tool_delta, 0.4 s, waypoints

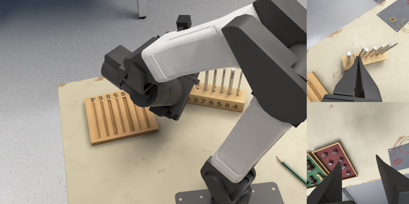R 686 513 621, 2 100 4, -100 3 -7, 75. L 69 548 570, 45 66 60, 79 2 -61, 2. Camera 648, -3 75 67, 100 4 0

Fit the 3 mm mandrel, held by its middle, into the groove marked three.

L478487469495484548498
